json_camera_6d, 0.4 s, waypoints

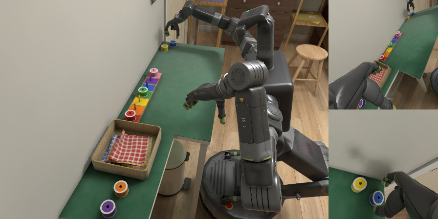R 56 -502 1608, 0 75 66, -79 -40 46, 62, tips 15 8 124, 24 85 125, 7 85 125, -10 40 66, -22 39 60. L 138 7 762, 1 74 67, 72 46 -52, 96, tips 15 12 123, 21 -106 124, 4 -106 125, -13 -107 122, -28 -104 102. Base. Camera 1598, -1 -75 -67
{"right": {"position": [0.056, -0.502, 1.608], "rotation": [-0.608, 0.527, -0.594, -0.794, -0.400, 0.457], "gripper": 0.062, "thumb": [0.015, 0.008, 0.124], "index": [0.024, 0.085, 0.125], "middle": [0.007, 0.085, 0.125], "ring": [-0.010, 0.040, 0.066], "little": [-0.022, 0.039, 0.060]}, "left": {"position": [0.138, 0.007, 0.762], "rotation": [0.697, -0.484, 0.530, 0.717, 0.460, -0.523], "gripper": 0.096, "thumb": [0.015, 0.012, 0.123], "index": [0.021, -0.106, 0.124], "middle": [0.004, -0.106, 0.125], "ring": [-0.013, -0.107, 0.122], "little": [-0.028, -0.104, 0.102]}, "base": [0.000, 0.000, 0.000]}

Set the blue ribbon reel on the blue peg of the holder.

{"right": {"position": [0.062, -0.477, 1.652], "rotation": [-0.620, 0.526, -0.582, -0.784, -0.409, 0.466], "gripper": 0.062, "thumb": [0.015, 0.008, 0.124], "index": [0.024, 0.086, 0.125], "middle": [0.007, 0.085, 0.125], "ring": [-0.010, 0.040, 0.066], "little": [-0.022, 0.039, 0.060]}, "left": {"position": [0.138, 0.007, 0.763], "rotation": [0.697, -0.484, 0.530, 0.717, 0.460, -0.523], "gripper": 0.096, "thumb": [0.015, 0.012, 0.123], "index": [0.021, -0.106, 0.124], "middle": [0.004, -0.106, 0.125], "ring": [-0.013, -0.107, 0.122], "little": [-0.028, -0.104, 0.102]}, "base": [0.000, 0.000, 0.000]}
